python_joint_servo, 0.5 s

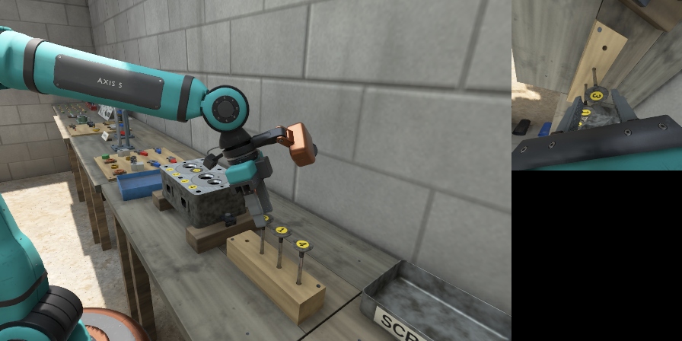R joints 37 -14 116 -8 58 22, 465 -336 949, 20 -30 -93, 83 56 0, 52. Camera 114 -705 1233, 62 70 -35, 76 -66 3
arm.servo_j([0.641, -0.243, 2.023, -0.145, 1.013, 0.387])
arm.gripper.move(0.052)

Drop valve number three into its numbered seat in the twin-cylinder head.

arm.servo_j([0.643, -0.242, 2.040, -0.144, 0.990, 0.388])
arm.gripper.move(0.012)
